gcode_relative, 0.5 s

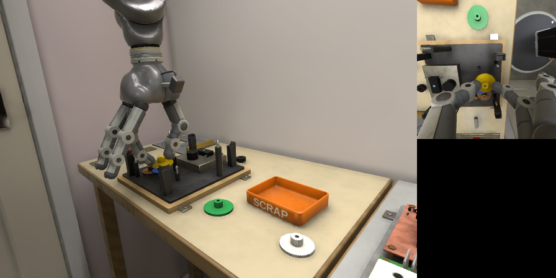R 473 -14 881, 0 0 -100, -96 28 0, 22, tips 0 -23 176, 30 107 170, 0 22 179, -30 107 170. Camera 138 -383 1028, 79 56 -25, 57 -82 -7

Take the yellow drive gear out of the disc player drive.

G91 G1 X-20.7 Y-65.6 Z34.5 A-0.1 B0.2 C5.0 S6.9
M100 (index) 0.0 -1.1 0.8
M100 (ring) 0.0 -7.5 3.5
